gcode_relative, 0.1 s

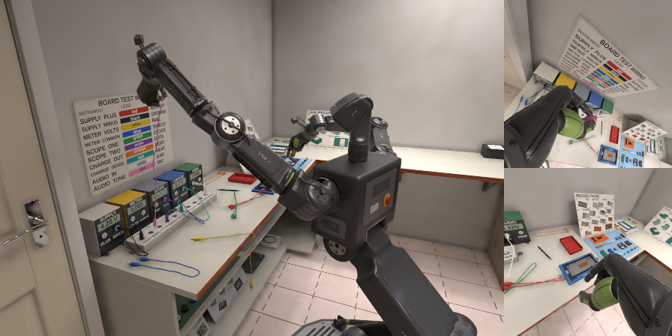R 481 -197 229, 21 34 -91, 86 -51 1, 10, tips 15 29 124, 15 65 126, 6 44 74, -10 41 66, -21 40 59. L 563 392 555, 44 -80 -40, -59 -59 55, 0, tips 14 -36 124, 16 -57 125, 7 -45 63, -10 -43 56, -22 -42 51. Base. Camera -480 920 665, 70 -64 -32, -68 -74 -2

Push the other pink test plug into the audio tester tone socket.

T1 G91 G1 X0.2 Y0.6 Z0.0 A0.0 B0.0 C0.0 S10.6
T2 G91 G1 X0.3 Y0.8 Z-0.4 A0.0 B0.0 C0.0 S0.0
T2 M100 (thumb) 0.0 2.0 0.0
T2 M100 (index) 0.0 -2.0 0.0
